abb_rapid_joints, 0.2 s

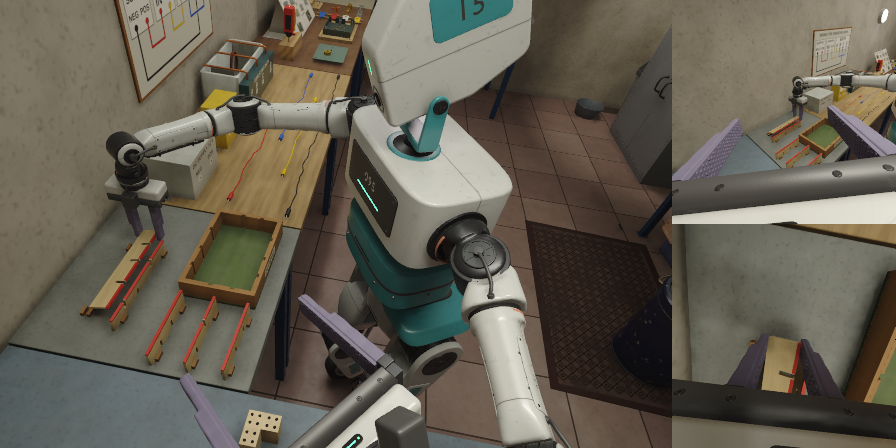R joints 76 36 -72 61 -104 92 142, 588 -312 899, 0 0 -100, -87 49 0, 46. L joints 64 71 -14 79 -41 92 -38, 445 344 1332, 32 -92 -22, -93 -35 9, 128. Torso joints 384. Base. Camera 484 578 1733, -31 -66 -69, -93 35 9
T_ROB_R: MoveAbsJ [75.9,36.5,-72.5,61.4,-104.4,92.5,141.9], vmax, fine, tool0;
T_ROB_R: g_MoveTo 46.3;
T_ROB_L: MoveAbsJ [63.7,70.9,-14.5,79.0,-41.2,91.8,-37.6], vmax, fine, tool0;
T_ROB_L: g_MoveTo 128.0;
Set_torso [383.5];
Set_base [0.0,0.0,0.0];

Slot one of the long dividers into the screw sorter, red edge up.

T_ROB_R: MoveAbsJ [78.2,36.8,-71.9,62.0,-103.6,95.2,142.1], vmax, fine, tool0;
T_ROB_R: g_MoveTo 36.3;
Set_base [-0.1,0.0,0.0];
